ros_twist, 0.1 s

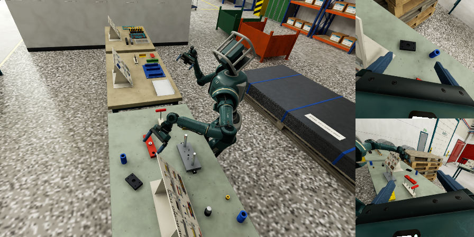R 398 -114 396, 16 99 -7, 91 -12 41, 110. L 421 617 205, 46 52 -72, 79 -61 7, 110. Base. Camera 160 1279 1024, 13 -75 -65, -97 -23 6

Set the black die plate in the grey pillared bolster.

right_twist: {linear: {x: 0.000, y: 0.000, z: 0.000}, angular: {x: 0.00, y: 0.00, z: 0.00}}
right_gripper: {position: 0.110}
left_twist: {linear: {x: 0.090, y: 0.150, z: -0.168}, angular: {x: 0.10, y: 0.09, z: 0.23}}
left_gripper: {position: 0.110}
cmd_vel: {linear: {x: 0.000, y: 0.000}, angular: {z: 0.00}}
